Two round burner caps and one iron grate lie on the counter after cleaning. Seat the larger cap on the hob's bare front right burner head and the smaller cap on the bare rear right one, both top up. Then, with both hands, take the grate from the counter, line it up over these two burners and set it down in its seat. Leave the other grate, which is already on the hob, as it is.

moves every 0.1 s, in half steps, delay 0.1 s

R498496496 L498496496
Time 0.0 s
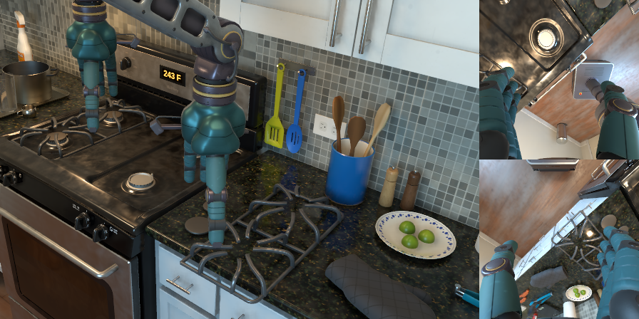C529 R495655479500600500485500599202t500381732i537616735m500616735r463616735e418519413 L410646580500600500516500401202t500620732i537383734m500383734r463383734e333488539

Ri500504499r500504499
Ri500517493r500517493
Ri500528487r500528487
Ri500537478r500537478
Ri500527482r500527482
Ri500519485r500519485
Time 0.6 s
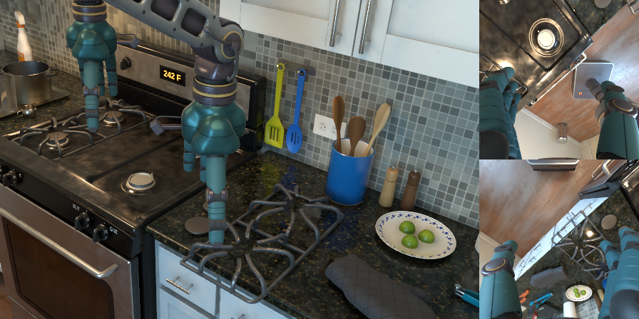C529 R495655479500600499485500599202t500381732i537650718m500616735r463650718e418519413 L410646580500600500516500401202t500620732i537383734m500383734r463383734e333488539

Ri500510492r500510492
hold
hold
Li500497499r500497499
Li500483493r500483493
Li500472487r500472487
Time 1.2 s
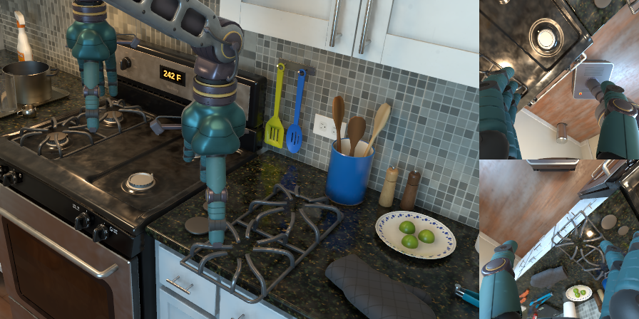C529 R495655479500600499485501599202t500381732i537664706m500616735r463664706e418519413 L410646580500600500516500401202t500620732i537383734m500383734r463383734e333488539

Li500463478r500463478
hold
Li500480485r500480485
hold
hold
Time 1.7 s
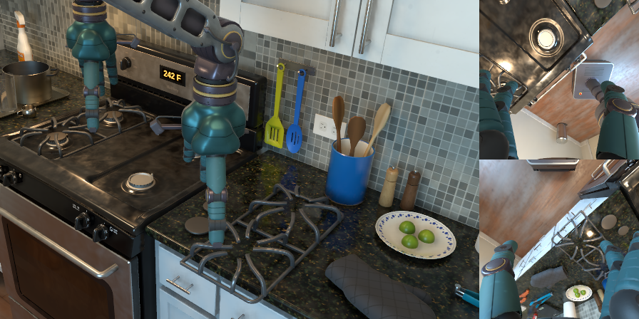C529 R495655479500600499485501599202t500381732i537664707m500616735r463664707e418519413 L410646580500600500516500401202t500620732i537341711m500383734r463341711e333488539

R497498500 L500498497
R497502508500492500500t500506500m500494500 L505504494499492502500
R494510518500482500500t500512500m500489500 L511512488495484504500
R493518530500472500500t500511500m500489500 L519520481494474505500
R493524537500466500500t500509499m500489499 L524528478492468507500
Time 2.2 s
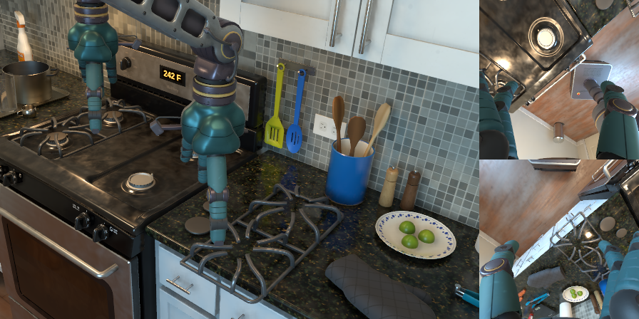C529 R494656481500600499479501598195t500387732i537664707m500610735r463664707e418521414 L411647579499600499521499402202t500619732i537336706m500383734r463336706e336489540

R492526544501464498500t500507499m500489499 L526530475490466507500
R493524542501464498500t500506500m500489500 L527530473490466507500
R489526544503464500500t500507500m500488500 L526530475491466506500
R491524543503462500500t500507500m500487500 L525530473491466506500
R492526541503462500500t500508500m500488500 L525530473491466506500
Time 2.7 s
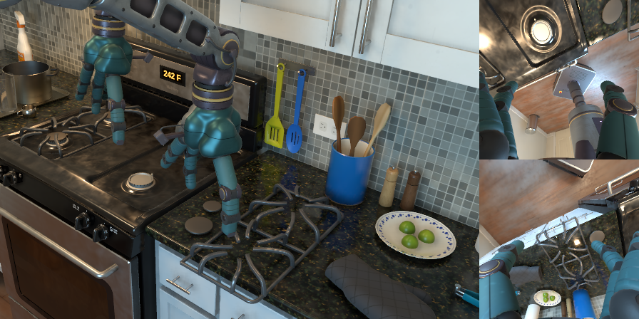C529 R493663492499600499449500586165t500399732i537664707m500592735r463664707e422528420 L418655573494599489550494414202t500619732i537336706m500383734r463336706e350495543

R492524541501464498500t500508500m500488500 L526530475491466506500
R491526543501464498500t500509500m500487500 L525532476490466507500
R489526544501464498500t500509500m500488500 L525532476488464506500
R492526544503464500500t500510500m500488500 L525532476489464504500
R491526543503464500500t500510499m500488500 L525530473491466506500
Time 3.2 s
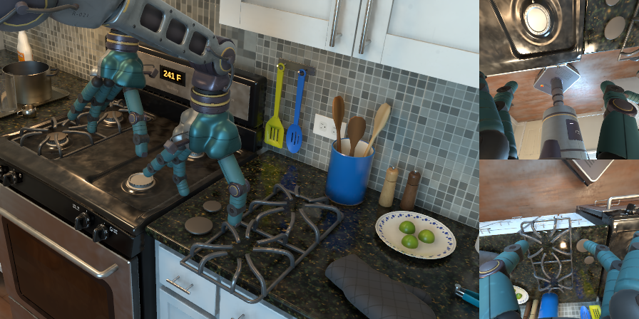C529 R491671503499600499423500564133t500411732i537664707m500572734r463664707e425537426 L425664567492597477575491435202t500619732i537336706m500383734r463336706e362503546

R492524541503462500500t500510500m500495500 L525530473491466506500
R491526543503462500500t500510500m500495500 L526530475491466506500
R491526543501464498500t500511500 L525532476491466506500
R492526544502464497500t500511500 L524532478491464506500
R492524544502464497500t500510500 L523532475491464506500
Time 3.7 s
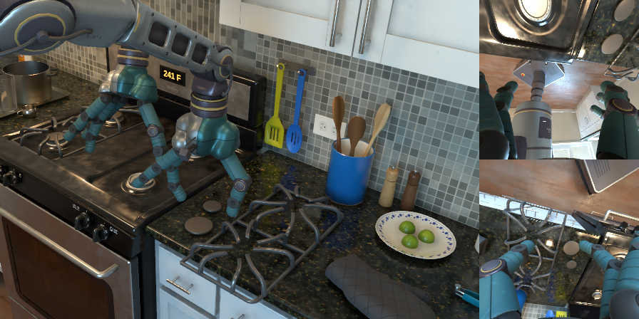C529 R489678515498600499406498534108t500425732i537664707m500561734r463664707e427547434 L433673561494594467592493462202t500619732i537336706m500383734r463336706e371511548

R492526541503464500500t500501500m500496500 L523530475490464503500
R491524543503464500500t500507499i500496503m500485498r500496503 L525530473489466504500
R493526542501462498500t500504500i500499500m500500501r500499500 L523530475491466506500
R491526546502462497500t500505500i500501499m500504500r500501499 L523532475491466506500
R489526544504464498500t500505500m500506501 L522532477491464506500e517536520
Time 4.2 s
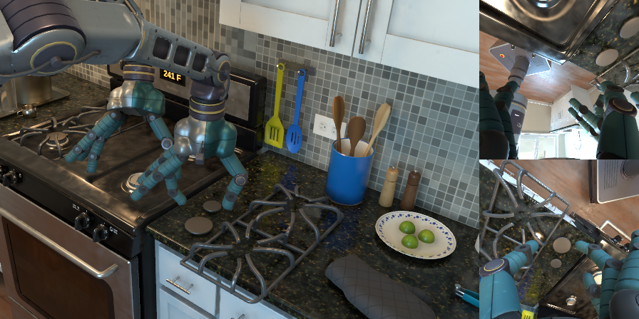C529 R488685526498600499400498501089t500435732i537661709m500552734r463661709e428558442 L440682555500590457600498494202t500619732i537336706m500383734r463336706e378519551

R492526541504464498500t500502500m500503500 L521530475491464506500
R493526542501464498500 L522530474491464506500
R492526544501464498500 L525530473491464506500
R491528543502464497500 L523532475491466506500
R493534537502470497500 L522534474492470504500
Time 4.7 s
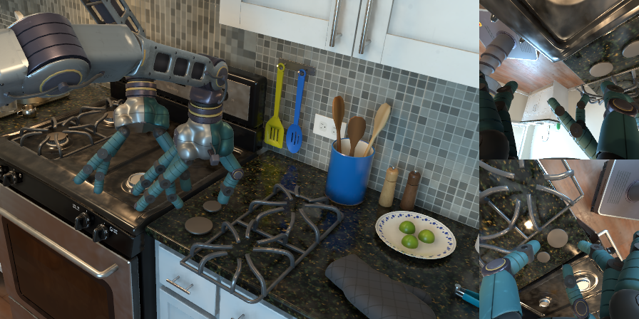C529 R486693538498600498406497467093t500438732i537664707m500559735r463664707e426571452 L446691549508587451596506526202t500619732i537336706m500383734r463336706e383526554

R493542527502476497500 L520538473493474502500
R495550516503486500500 L516542472497482500500
R498550506 L513544475498492499500
R498544499502500497500 L509538477
R500534497 L506530485501500498500
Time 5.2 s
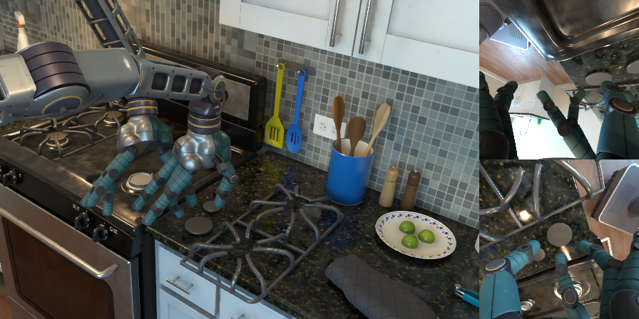C529 R485705545497600498413497450093t500438732i537664707m500559735r463664707e422585460 L452702543515584448589511544202t500619732i537336706m500383734r463336706e387534556

R496518495 L503514490
hold
hold
R497494498
hold
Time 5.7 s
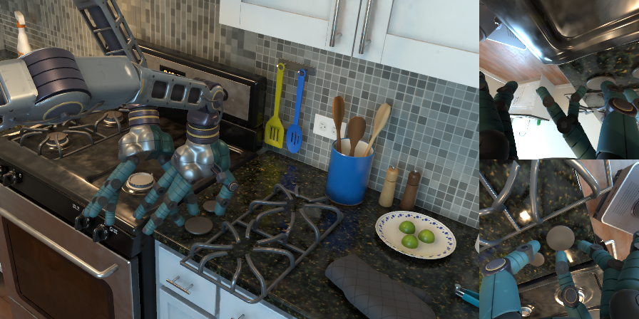C529 R485710545499600499413499450093t500438732i537664707m500559735r463664707e423586459 L453706541515584448589511544202t500619732i537336706m500383734r463336706e389537557

hold
hold
hold
R495492494 L496492495
R493490492
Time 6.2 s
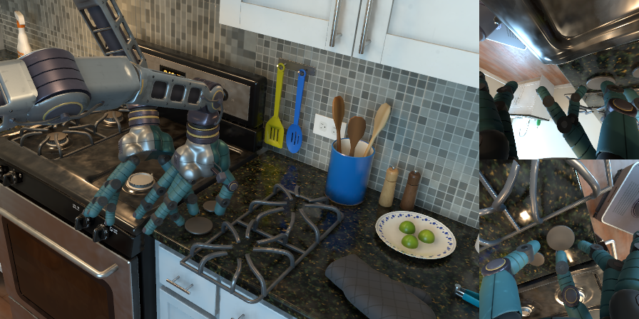C529 R485710545499600499413499450093t500438732i537664707m500559735r463664707e423587459 L453706541515584448589510544202t500619732i537336706m500383734r463336706e389537557

hold
hold
hold
R495506494 L495504496
R493514490 L494510495
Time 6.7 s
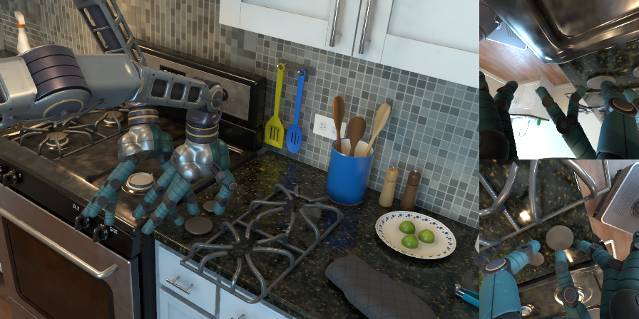C529 R485709545499600499413499450093t500438732i537664707m500559735r463664707e423585459 L453706541516584448589510544202t500619732i537336706m500383734r463336706e389536557

R493516490 L492514494
R495510494 L496514495
R496506495 L495512496
R498508496 L495510496
L494512495
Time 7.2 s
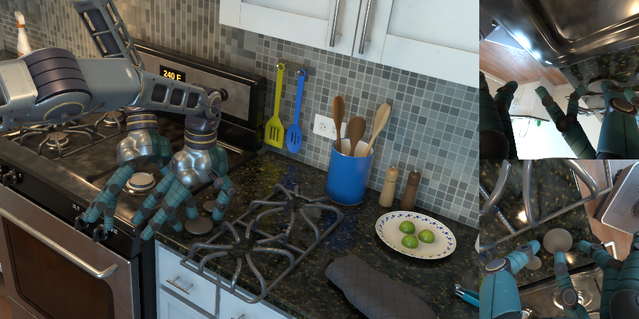C529 R484713543499600499413499450093t500438732i537664707m500559735r463664707e424586458 L452709540517584449590509544202t500620732i537336706m500383734r463336706e389538558

L494514495
R497496498 L495514494t500498501
L496514492
L496516492t500497501
L496518492t500496502
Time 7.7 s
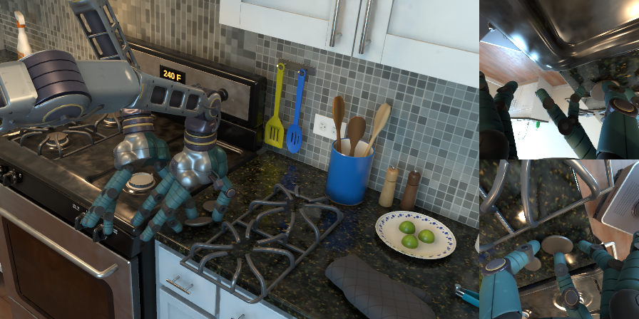C529 R484714543499600499413499450093t500438732i537664707m500559735r463664707e424587458 L452712540519585450589506545202t500622731i537336706m500383734r463336706e388539560

L496516492t500495502
hold
Lt500494503
L498512493t500493503
hold
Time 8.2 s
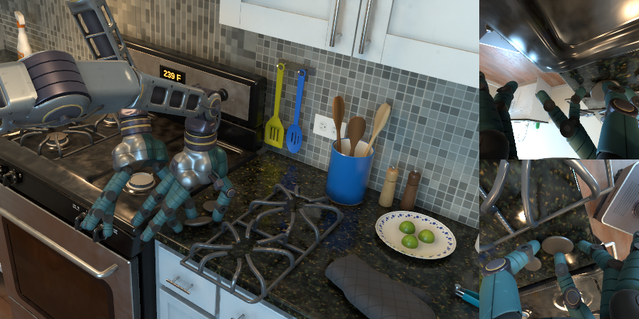C529 R484714543499600499413499450093t500438732i537664707m500559735r463664707e424588458 L452712540521585451589503545202t500622731i537336706m500383734r463336706e387539561

Lt500493503
R500496497500504500500 Lt500492503
R500496497500508500500
R498494499500514500500 Lt500492503
R497494500500520500500t500502500m500498500 Lt500491503
R499494502500518500500t500507500m500493500 Lt500491504
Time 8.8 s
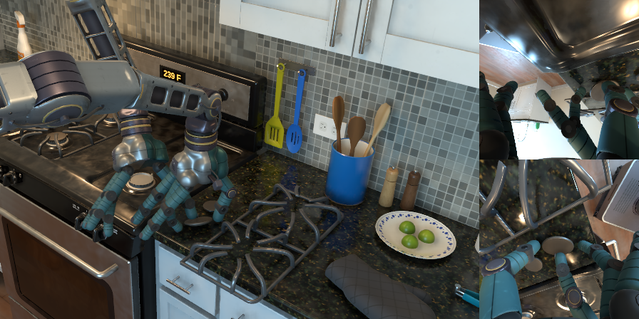C529 R484714543499600499411499455093t500438732i537664707m500559735r463664707e424588458 L452712540521585451589503545202t500621731i537336706m500383734r463336706e387539561

R498496499500514500500t500512497m500488496
Rt500508497m500494498 Lt500491504
R500496497t500502500i500498502m500497500r500498502
Rt500503501i500493506m500495501r500493506 L497512490t500491504
Rt500506501i500490508m500489500r500490508
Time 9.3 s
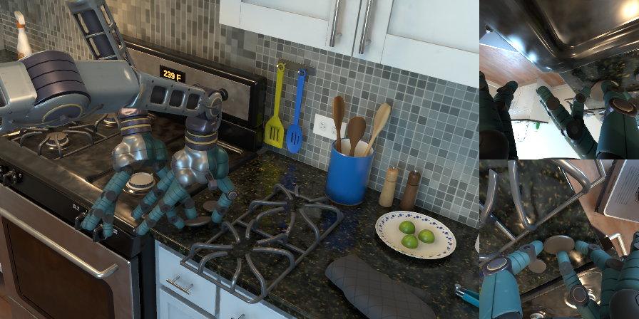C529 R484714544499600499407499465077t500446730i537664707m500551733r463664707e423588459 L452712540521585452589503545202t500621732i537336706m500383734r463336706e387539561

Ri500490508m500490499r500490508 Lt500490504
Rt500512498i500490508m500485496r500490508
Ri500490507r500490507 Lt500490503
Rt500511498i500489507r500489507
Ri500489507r500489507
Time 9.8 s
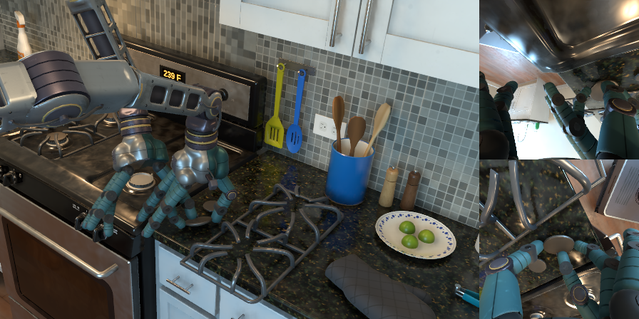C529 R484714544499600499407499464073t500447731i537649719m500549733r463649719e423588459 L452712541522585452589503545202t500620732i537336706m500383734r463336706e387539561

Ri500489507r500489507
Ri500489506m500486497r500489506
R498498496
Ri500494503r500494503 Lt500490504
Ri500494503r500494503
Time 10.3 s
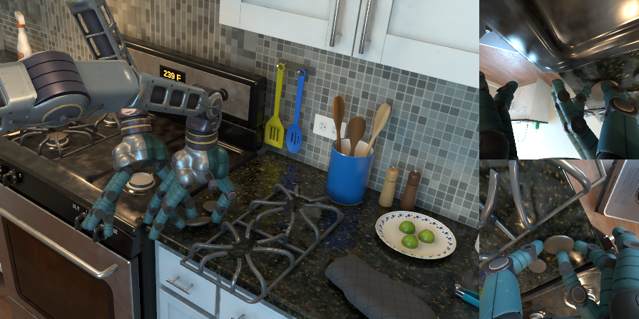C529 R484714544499600499407499464073t500447731i537631729m500549733r463631729e423588459 L452712540521585452589503545202t500620731i537336706m500383734r463336706e387539561

R500498497
hold
Ri500497501r500497501
L497506490t500489504
L497494490
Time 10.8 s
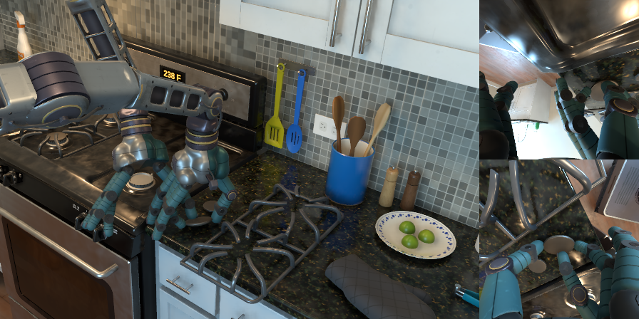C529 R485714544499600499407498464073t500448731i537625732m500549733r463625732e423589460 L452712540521585452589503545202t500620731i537336706m500383734r463336706e387539561

L492480497
R497496498 L486470509t500490504
R497490498 L476462532
R495476496 L464454558t500505498
R495462496 L454452575t500508497e472488521
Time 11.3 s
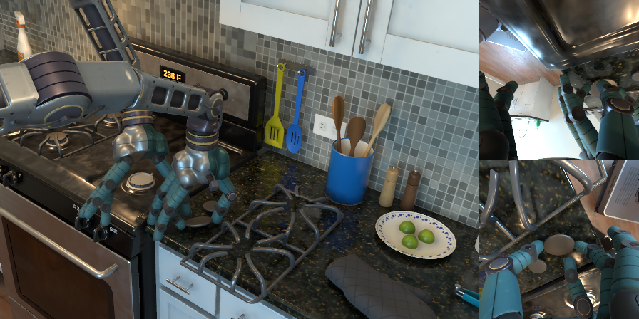C529 R485714544499600499407498464073t500448731i537624732m500549733r463624732e423588459 L449706544517584449589509544199t500610735i537336706m500383735r463336706e387536559

R494452498500502500500 L450456585503506502500t500508497e469488522
R490452503502504501500 L449460589507510500500t500505498e474488515
R486456509502506501500 L451468590514516501500e484488505
R473466523502510501500 L449472592518520499500e487486500
R455478544504518501500 L449474592521522498500e488486499
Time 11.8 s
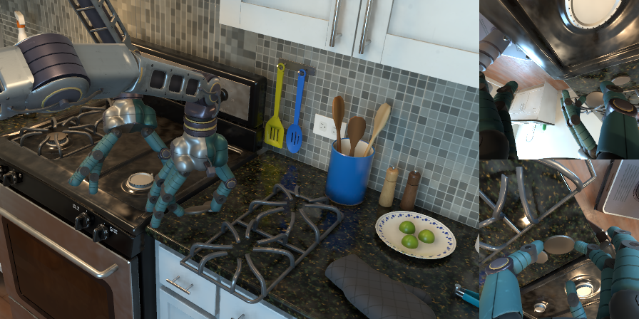C529 R483704546499600500405499467073t500448731i537624732m500549733r463624732e423580458 L436697567513588454592506538202t500619732i537336706m500383735r463336706e378530562

R440488560506526499500 L447476595523522499500e488488499
R432494569507528500500 L448476594522522501500e488488499
R430494570507528500500 L448476594522520501500
R434494568507528500500 L449476592523520499500
R433494567507528500500 L448476591523520499500
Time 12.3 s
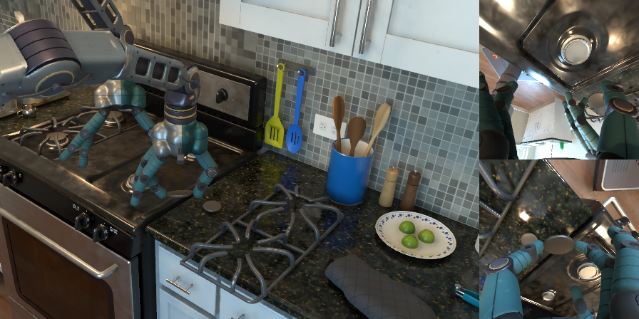C529 R468702562499600505400500490073t500448731i537624732m500549733r463624732e418576464 L423692591507595468598500520202t500619732i537336706m500383735r463336706e372524562

R433494567508528499500 L448474591524522501500
R433494567508528499500 L448474591524520501500
R433492567508528499500 L449474592523520499500
R433492567507526500500 L449476592523520499500
R433494570507526500500 L448476591523520499500
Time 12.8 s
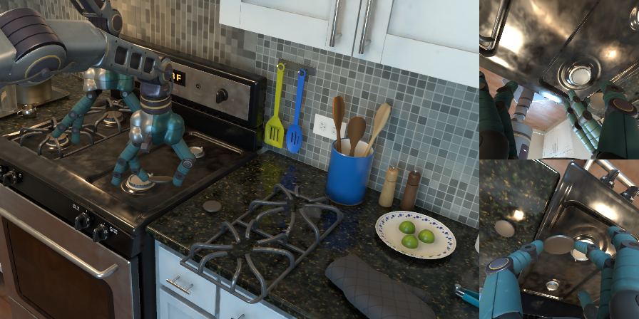C529 R452702580502599511401500517073t500448731i537624732m500549733r463624732e409575474 L410687615504599485600496501202t500619732i537336706m500383735r463336706e366519562

R434496568507526500500 L448476591523520499500
R435496564508526499500 L447476592524520498500e473496513
R443492557508524499500 L450478588523520499500e474498515
R455494541507518500500 L452478579523518499500
R471494526506510499500 L461480566518514499500
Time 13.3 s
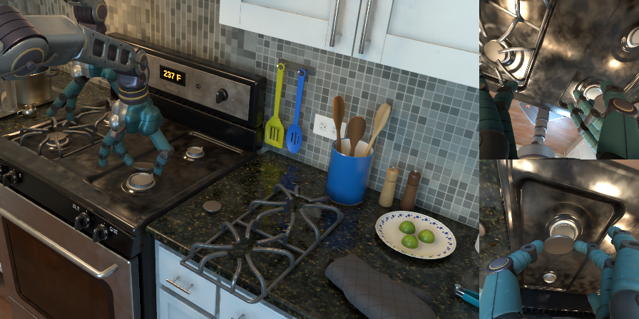C529 R437702597505599515408499539073t500448731i537624732m500549733r463624732e397576484 L398682639504600503598497481202t500619732i537336706m500383735r463336706e359516564

R488494509 L470484547513510500500
R494494501503500500500 L483488530510506500500
L492492511
R499494494
hold
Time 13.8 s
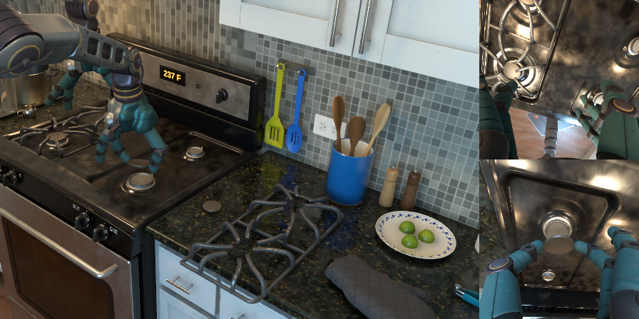C529 R434702600506598517409499542073t500448731i537624732m500549733r463624732e394576486 L392680649505599511596498474202t500619732i537336706m500383735r463336706e354515566

R498494496
L497496498
hold
R496500495
R498510493
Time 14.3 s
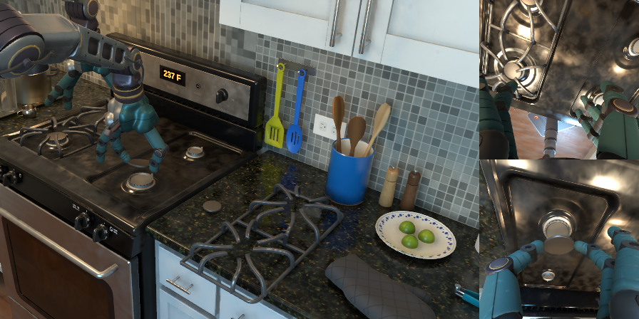C529 R435702600506598517409498542073t500448731i537624732m500549733r463624732e394576486 L392680649505599511597498474202t500619732i537336706m500383735r463336706e355515565

R498522489502500501500
R500528487 L500496497
R500526487502498501500
R499520492502498501500
R498514493
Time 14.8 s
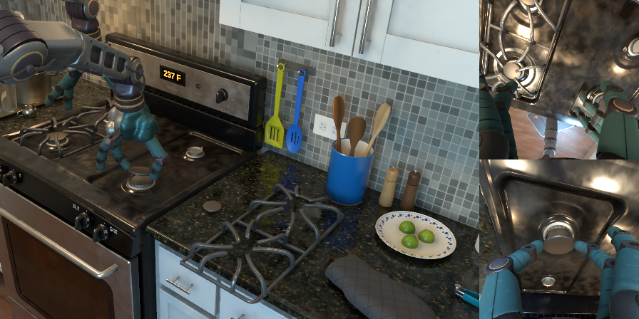C529 R435709598505598517409497542073t500448731i537624732m500549733r463624732e396579485 L392680649505599511597498474202t500619732i537336706m500383735r463336706e355515565

R498510496
R498508496
R500508500
R500506500
R500506500
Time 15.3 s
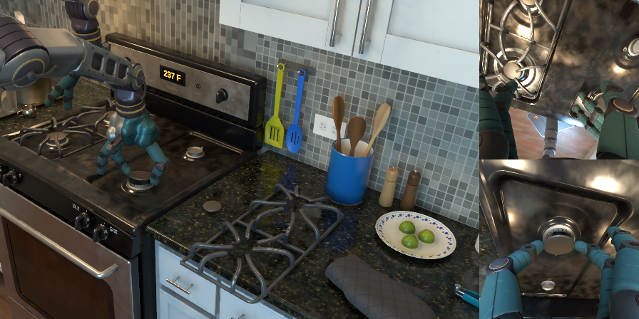C529 R435713599505598517409497541073t500448731i537624732m500549733r463624732e396582485 L392680649505599511597498474202t500619732i537336706m500383735r463336706e355515565

R500506500t500506499m500492499
R498504499t500501500m500499500
R498500499t500499501m500501502
R498500499t500498501m500502502
Rt500498501m500502501
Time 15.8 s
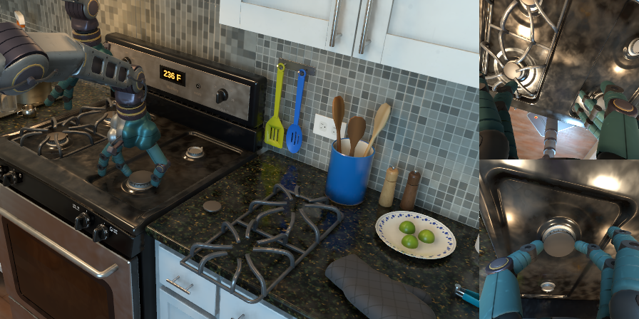C529 R435714599505598518409497542076t500447732i537624732m500551734r463624732e396585486 L392680649505599511597498474202t500619732i537336706m500383735r463336706e355515565

Rt500497500m500502500
R496494495t500493500i500511495m500507500r500513493
R496494495t500494500i500525486m500506500r500525486
Rt500496500m500504500r500527484
Rt500499500i500524484m500501500r500524484
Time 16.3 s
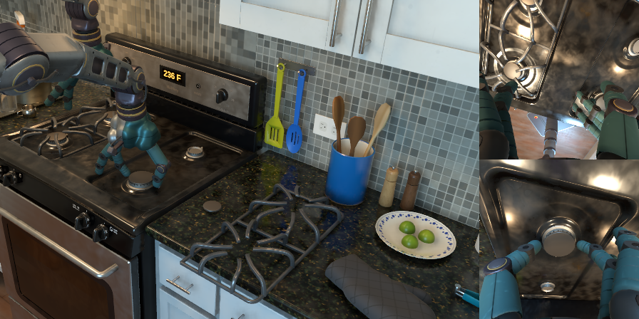C529 R435715599504598518409497541089t500440732i537640724m500557735r463642723e396585486 L392680649505599511597498474202t500619732i537336706m500383735r463336706e355515565

Ri500518486r500516488
Ri500513489r500510492
Ri500507494r500505495
R498494496i500504497r500503497
hold
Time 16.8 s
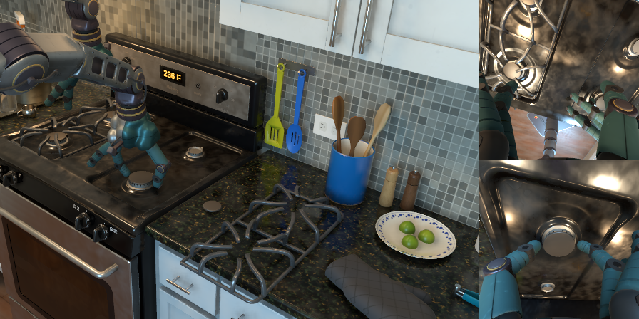C529 R435715599505598518409497542089t500440732i537663707m500558735r463662708e395585486 L392680649505599511597498474202t500619732i537336706m500383735r463336706e355515565

R498494496
hold
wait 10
R496478495
R496460495
R498438496500502500500
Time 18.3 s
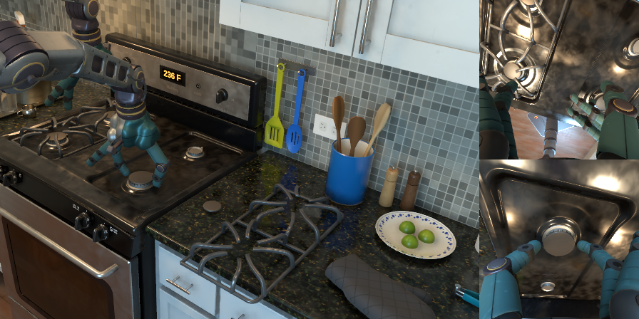C529 R435713599505598518409497542089t500440732i537664707m500558735r463664707e396584486 L392680649505599511597498474202t500619732i537336706m500383735r463336706e355515565

R499430492499504502500
R511432478499512504500
R523444462501520508500 L500496497t500497500m500503500
R535466446502530511500 L507498490500504500500t500492500m500509500
R540482440500534513500 L516500482500510500500t500488500m500512500
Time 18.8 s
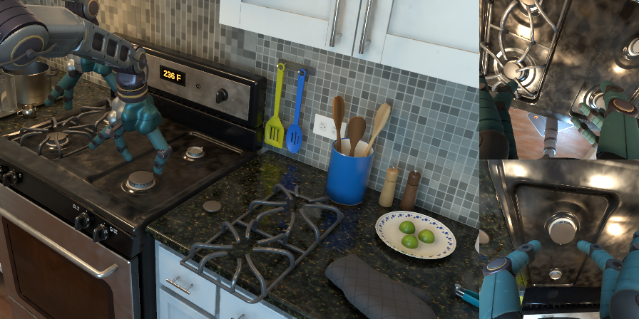C529 R438698594504598518414494551089t500440732i537664707m500558735r463664707e399570481 L392680649505599511597498474202t500617732i537336706m500385735r463336706e355515565

R541490438500536513500 L527502473502516501500t500490500m500511500
R541492438500536513500 L538506466502520501500t500492500m500511500
R541490438502536511500 L548508458502526501500t500494500m500511500
R539492437502536511500 L553510455502528501500t500494499m500511499
R541492438502536511500 L556510452502530501500t500494499m500511500
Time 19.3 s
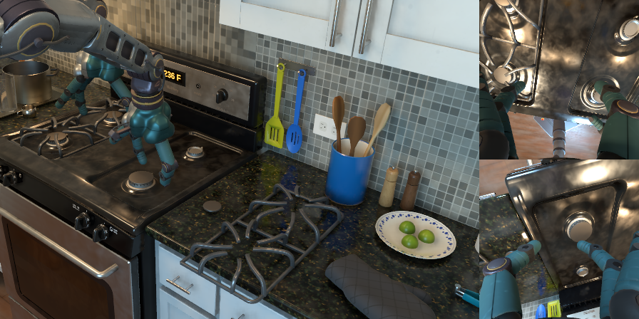C529 R449697580501598520436485576089t500440732i537664707m500558735r463664707e408562471 L402682642505599511590500457170t500603733i537336706m500405735r463336706e358515564

R538492439500536513500 L555510449500528500500t500493499m500512500
R541490438499536512500 L554512450500528500500t500492500m500513500
R541490438500534510500 L555512453500528500500t500491500m500512500
R541492438502534511500 L554510453500530500500t500491500m500512500
R539492437502536511500 L554508453502530501500t500491500m500512500
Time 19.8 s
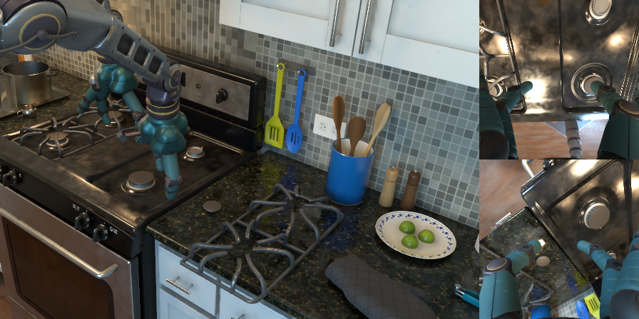C529 R460695565498598522466479591089t500440732i537664707m500558735r463664707e415555460 L417686630507599510576501435141t500592732i537336706m500423734r463336706e363517562

R541492438502536511500 L555510453500528503500t500491500m500512500
R540490440500534513500 L557512450499528502500t500490500m500512500
R541492438500534513500 L554512453500528500500t500489500m500512500
R540492440502536511500 L555512453500530500500t500489500m500512500
R538492439502536511500 L556508452500530500500t500489500m500512500
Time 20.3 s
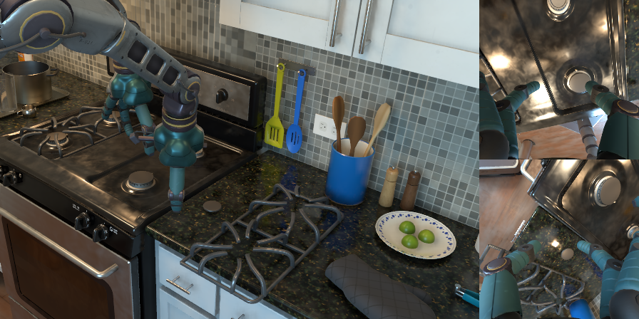C529 R471694550496597525499475597089t500440732i537664707m500558735r463664707e421551449 L431690619507599508557503418109t500578732i537336706m500441734r463336706e371519559

R539492437502536511500 L556508452500528500500t500490500m500512492
R541490438502536511500 L554510450502528501500t500489500m500512485e528526499
R540492440502536511500 L556512452502528501500t500488500m500506490e528528499
R540492440500534510500 L554510453500528500500t500488500m500503492e530528497
R541492438500534510500 L554512453500528500500t500488500e532528497
